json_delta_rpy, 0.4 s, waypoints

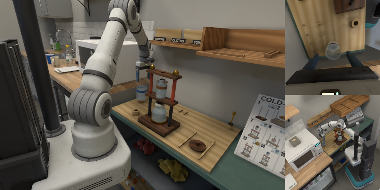R 486 429 202, 0 -1 -100, -98 -19 0, 92. Base. Camera -2 -472 520, 43 81 -40, 89 -46 4

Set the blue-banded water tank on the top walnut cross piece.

{"arm": {"position": {"x": -4.6, "y": 16.6, "z": -29.1}, "rotation": {"roll": 0.4, "pitch": -0.1, "yaw": 0.2}}}
